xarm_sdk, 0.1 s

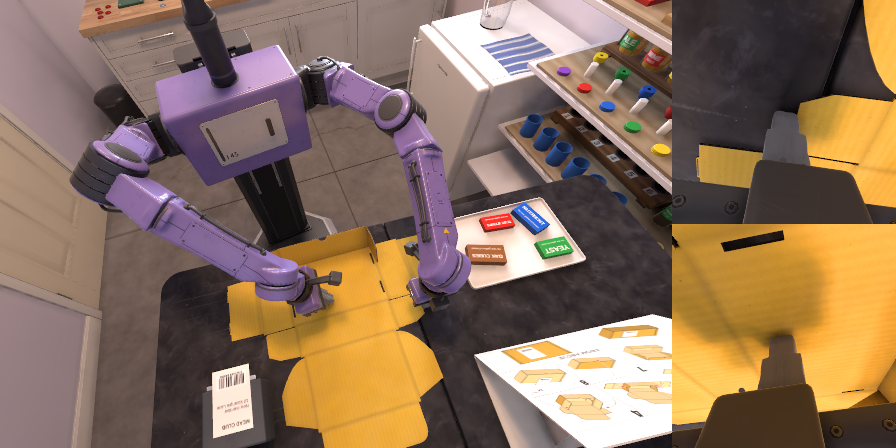R 559 24 19, 6 37 -93, -99 15 -1, 0. L 661 238 12, 0 1 -100, -14 -99 -1, 0. Base. Camera 803 0 760, -50 15 -85, 40 91 -7
right.set_servo_cartesian([558.9, 24.3, 19.0, -179.4, 22.3, -98.2])
right.set_gripper_position(0)
left.set_servo_cartesian([660.8, 237.6, 12.1, -179.5, -0.1, -8.2])
left.set_gripper_position(0)
base.move(0.0, 0.0, 0.0)

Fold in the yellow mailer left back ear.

right.set_servo_cartesian([558.8, 27.4, 5.9, -180.0, 22.1, -98.3])
left.set_servo_cartesian([662.6, 231.0, 10.9, -180.2, 0.1, -8.5])
